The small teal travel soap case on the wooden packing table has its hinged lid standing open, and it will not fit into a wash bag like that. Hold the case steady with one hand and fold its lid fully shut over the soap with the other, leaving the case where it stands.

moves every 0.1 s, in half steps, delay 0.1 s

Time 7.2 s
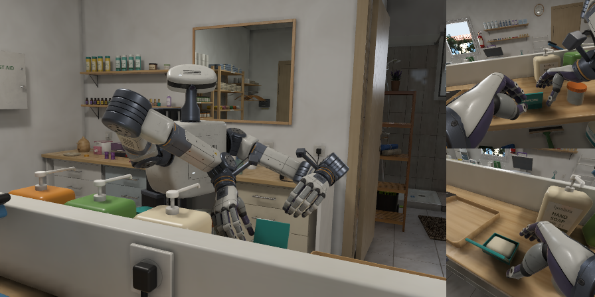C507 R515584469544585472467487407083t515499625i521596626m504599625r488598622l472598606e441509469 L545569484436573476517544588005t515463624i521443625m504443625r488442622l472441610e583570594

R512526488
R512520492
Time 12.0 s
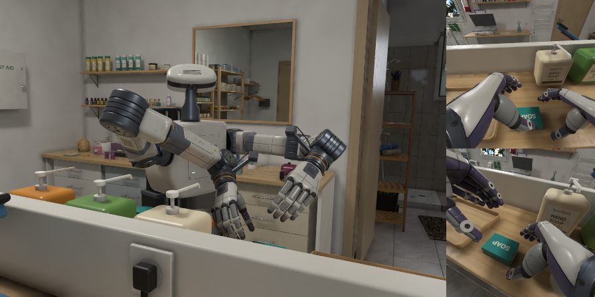C507 R515578471545585472467487407087t515496624i521598626m504597626r488597622l473598606e440507469 L533560462441581502519511598084t515503625i521404626m504404625r487403622l472404606e567538564

R508460544 L523472510
R508476534 L517482507
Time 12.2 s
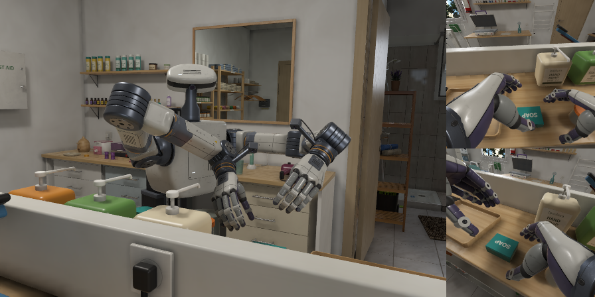C507 R515573477545585472467487407086t515496624i521597625m504597626r488597622l473598606e441503471 L536556463441581503519511598084t515503625i521404626m504404625r487403622l472403606e567536565

R507488519 L510490504
R503494509 L504496501
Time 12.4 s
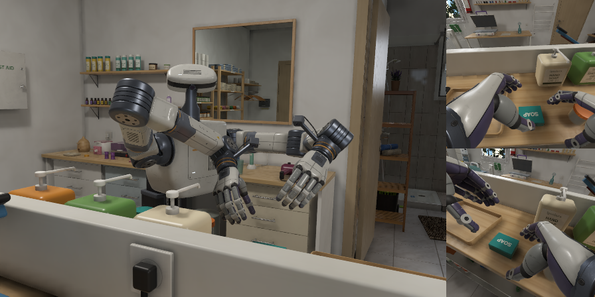C507 R516571480545585472467487407086t515496624i521597625m504597626r488597622l473598606e443501472 L538554464441581503519511598084t515503625i521404626m504404625r487403622l472403606e568535566

hold
hold
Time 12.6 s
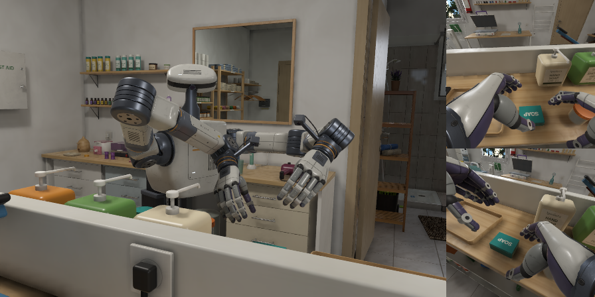C507 R516570480545585472467487407086t515496624i521597625m504597626r488597622l473598606e444500473 L538554464441581503519511598084t515503625i521404626m504404625r487403622l472403606e568535566

hold
hold
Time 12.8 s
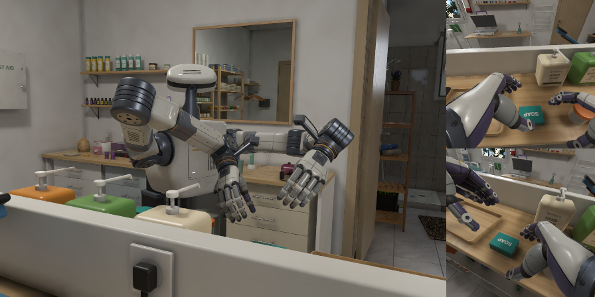C507 R516570480545585472467487407086t515496624i521597625m504597626r488597622l473598606e444500473 L538554464441581503519511598084t515503625i521404626m504404625r487403622l472403606e568535566

hold
hold
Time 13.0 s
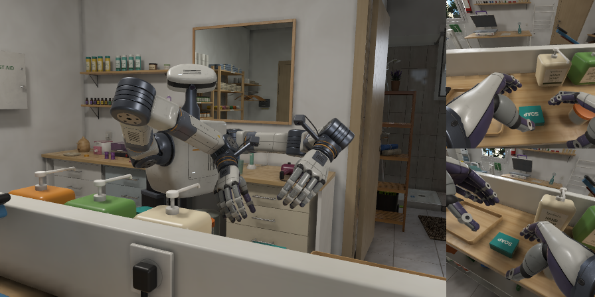C507 R516570480545585472467487407086t515496624i521597625m504597626r488597622l473598606e444500473 L538554464441581503519511598084t515503625i521404626m504404625r487403622l472403606e568535566

hold
hold
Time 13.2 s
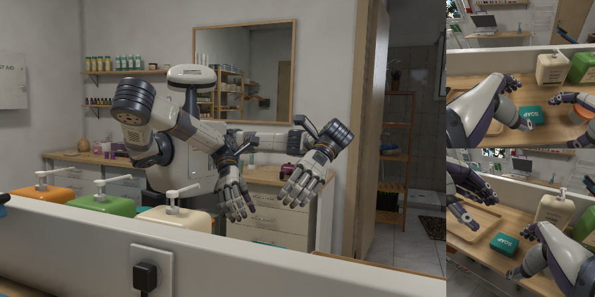C507 R516570480545585472467487407086t515496624i521597625m504597626r488597622l473598606e444500473 L538554464441581503519511598084t515503625i521404626m504404625r487403622l472403606e568535566

hold
hold
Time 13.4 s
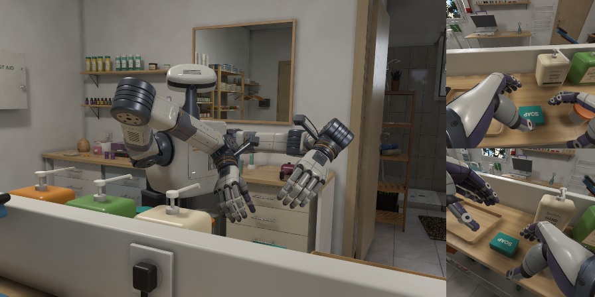C507 R516570480545585472467487407086t515496624i521597625m504597626r488597622l473598606e444500473 L538554464441581503519511598084t515503625i521404626m504404625r487403622l472403606e568535566

done
